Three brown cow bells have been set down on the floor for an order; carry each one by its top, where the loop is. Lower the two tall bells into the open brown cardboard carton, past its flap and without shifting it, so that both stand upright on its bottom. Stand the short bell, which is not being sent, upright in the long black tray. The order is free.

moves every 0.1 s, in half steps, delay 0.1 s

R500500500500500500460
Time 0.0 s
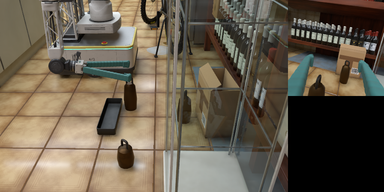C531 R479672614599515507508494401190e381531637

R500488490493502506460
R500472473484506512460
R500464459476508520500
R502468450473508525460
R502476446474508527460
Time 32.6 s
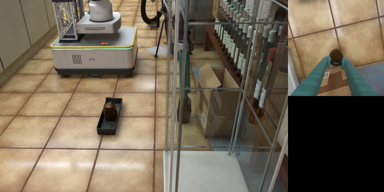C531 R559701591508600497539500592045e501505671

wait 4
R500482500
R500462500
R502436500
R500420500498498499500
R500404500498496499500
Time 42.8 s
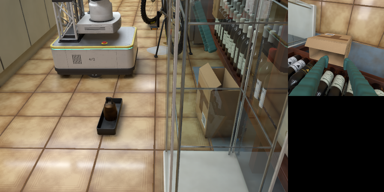C531 R594640609534590473500528596066e495459710

hold
hold
hold
hold
hold
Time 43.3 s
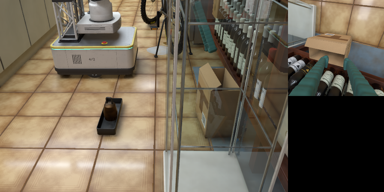C531 R594640609534590473500528596066e495459710

hold
hold
hold
hold
hold
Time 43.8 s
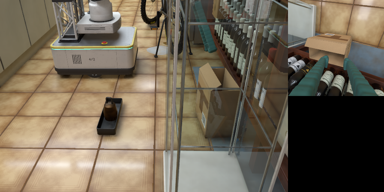C531 R594640609534590473500528596066e495459710

done
